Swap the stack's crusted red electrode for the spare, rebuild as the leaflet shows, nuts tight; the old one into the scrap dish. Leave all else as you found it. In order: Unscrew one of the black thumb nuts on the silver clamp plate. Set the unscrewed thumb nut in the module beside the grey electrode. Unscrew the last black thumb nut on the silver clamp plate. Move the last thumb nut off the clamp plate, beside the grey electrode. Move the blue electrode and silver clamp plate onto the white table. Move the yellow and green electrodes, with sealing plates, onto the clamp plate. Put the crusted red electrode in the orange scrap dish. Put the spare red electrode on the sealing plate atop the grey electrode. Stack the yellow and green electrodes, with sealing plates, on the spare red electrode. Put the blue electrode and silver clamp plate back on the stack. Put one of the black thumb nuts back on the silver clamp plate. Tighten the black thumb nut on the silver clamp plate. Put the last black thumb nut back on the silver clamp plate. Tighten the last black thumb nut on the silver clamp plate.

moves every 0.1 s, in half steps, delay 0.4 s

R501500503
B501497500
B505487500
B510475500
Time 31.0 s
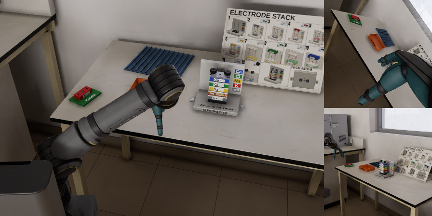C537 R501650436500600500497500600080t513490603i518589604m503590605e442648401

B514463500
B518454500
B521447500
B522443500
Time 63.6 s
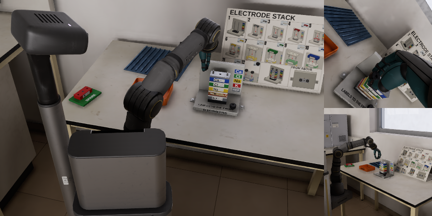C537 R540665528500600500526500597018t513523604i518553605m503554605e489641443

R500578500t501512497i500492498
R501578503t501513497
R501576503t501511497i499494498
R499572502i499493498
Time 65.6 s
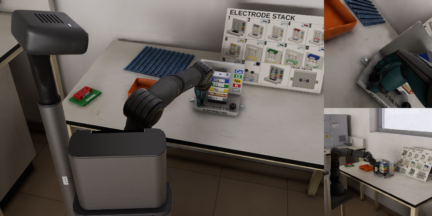C537 R539701527500600500526500597035t513515605i518564606m503564606e491642438

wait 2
R501474503
R501446503
R502412501
R500390500t500498500i500501500m500501500
R502376501t500495500i500504500m500504500
R505376503
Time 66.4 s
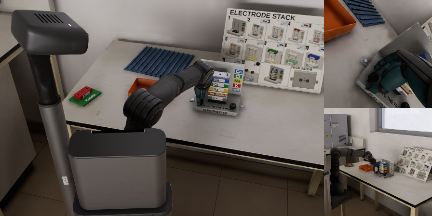C537 R539697527500600500526500597036t513515605i518564606m503564606e491642438

R518402505
R529428508499502502500
R535444510500502500500e442500625
R540452516501500498500
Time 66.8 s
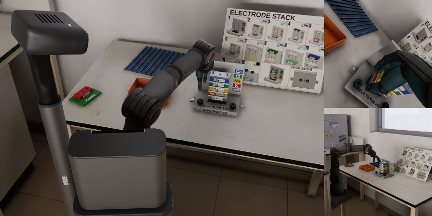C537 R540676527500600500526500597042t513512605i518567606m503567606e489642440

R566484524
R585522528
R570556519
R537570506
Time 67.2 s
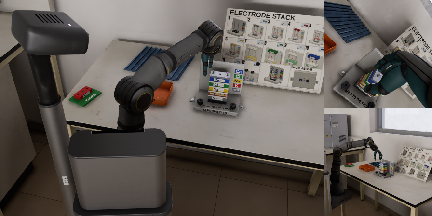C537 R545664529500600500527500596044t513511605i518568606m503568606e481642459

R509562501
R500544500
R500524500
hold
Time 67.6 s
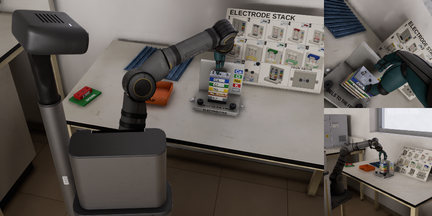C537 R556671532500600500526501597045t513510605i518568606m503568606e486646473

hold
Rt500505500i500496500m500496500
Rt500506500i500494500m500494500
Rt500506500
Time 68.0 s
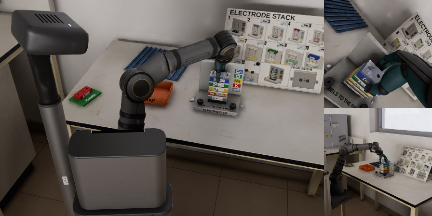C537 R557676532500600500526500596045t513510605i518568606m503568606e484645471

Rt500505500i500493500m500494500
Rt500505500i500493500m500494500
Rt500502500i500496500m500494500
Rt500504499i499496499m500498499
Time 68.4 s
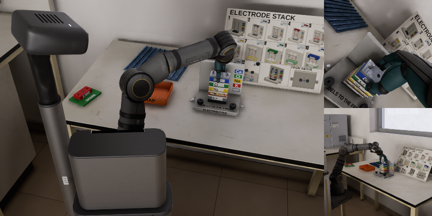C537 R557676532500600500526500596035t513515605i518563606m503563606e484645471

Rt501511498i499493498m500497498
Rt501517496i499489497m500495498
R500500500t501518496i500489497m500495498
Rt501518496i500488497m500493498
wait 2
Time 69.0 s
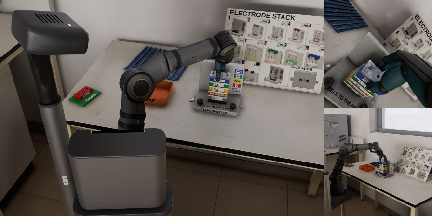C537 R557677532500600500526500596029t513518605i518559606m503559605e484645471

R500480500
R500462500
R500444500
R503440499
R521444490
R545456480
R574474466
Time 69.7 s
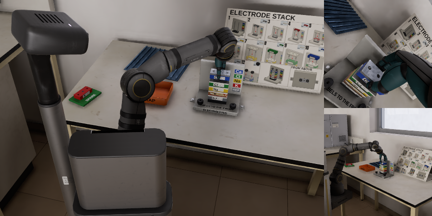C537 R557671532500600500526500596029t513518605i518559606m503559605e486646472

R596496457
R602526451
R595552454
R581576461e543528505
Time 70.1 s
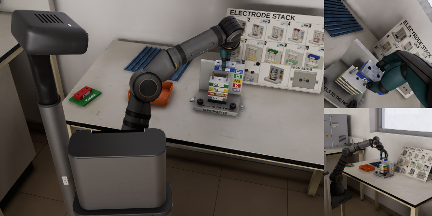C537 R563663529500600500527500596029t513517605i518559606m503559605e494650476

R569592467
R560604473
R554606474
R548604477
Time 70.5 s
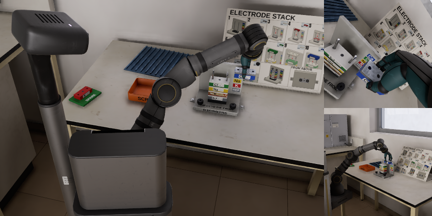C537 R580670521500600500526500597029t513517605i518559606m503559605e508656476

R541600480
R529584486
R515568493
R504548498
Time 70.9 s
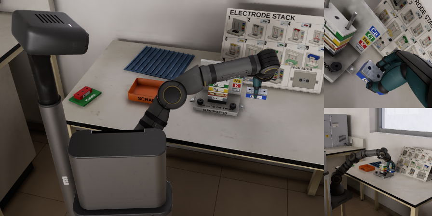C537 R591689516500600500526500596029t513517605i518559606m503559605e512659478

R500532500t501514497i499491498m500495499e496506512
R499516502t500505499i500497499m500498499
Rt500499500i500501500m500501500
Rt500499500i500501500
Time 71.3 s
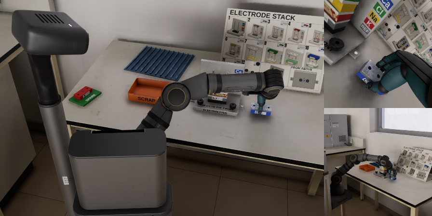C537 R595703514500600500526500596029t513517605i518559606m503559605e513662479

Rt500498500i500502500m500502500
Rt500498500i500502500m500503500
Rt500495500i500507500m500506500
Rt500494500i500507500m500507500
Rt500496500m500505500
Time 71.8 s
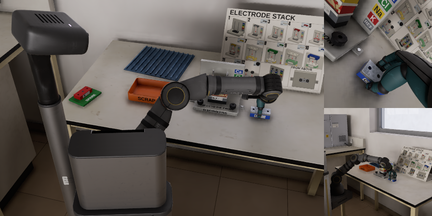C537 R595705514500600500526500596033t512515605i518561606m503561606e513662480

hold
hold
hold
hold
hold
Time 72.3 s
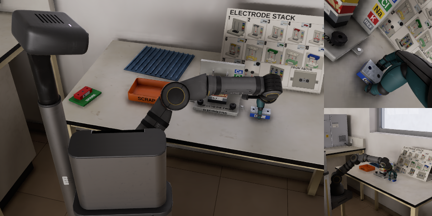C537 R595705514500600500526500596045t512510605i518568606m503568606e513662480

R500476500
R496450502t500499500i500501500m500501500
R482422509
R463406518
R443398529
R434398532
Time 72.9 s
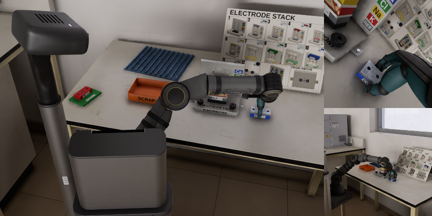C537 R594701514500600500526500596046t512510605i518568606m503569606e513662479

R427400535
R424404535
R421408537
R414418540e454478500
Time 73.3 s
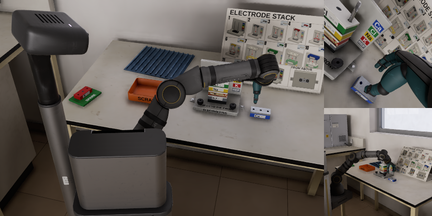C537 R586684518500600500526500596047t512509605i518569606m503569606e508657478

R405442546
R401474548
R422518538
R451558525
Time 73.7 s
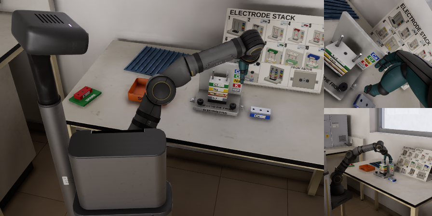C537 R572668525500600500527500596047t512509605i518569606m503569606e500652476

R479584510
R491592503
R497588501e481494492
R500580500
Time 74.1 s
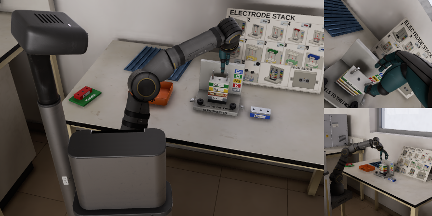C537 R558668532500600500527500596047t512509605i518569606m503569606e487647474

R502564501
R500546500
R500524500
hold
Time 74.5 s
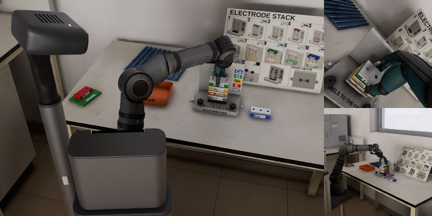C537 R557684532500600500526500596047t512509605i518569606m503569606e483645471

hold
Rt500502500i500497500m500497500
Rt500504500i500495500m500495500
Rt500505500m500495500
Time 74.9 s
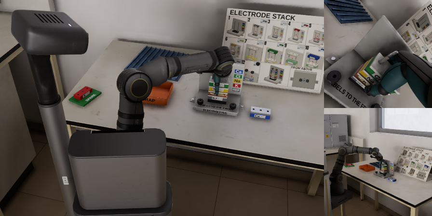C537 R557690532500600500526500596047t512509605i518569606m503569606e483645471

Ri500495500m500494500
Rt500505500i500494500m500494500
Rt500501500i500499500m500499500
Rt501506499i499496499m500498499
Rt501513497i499493498m500496498
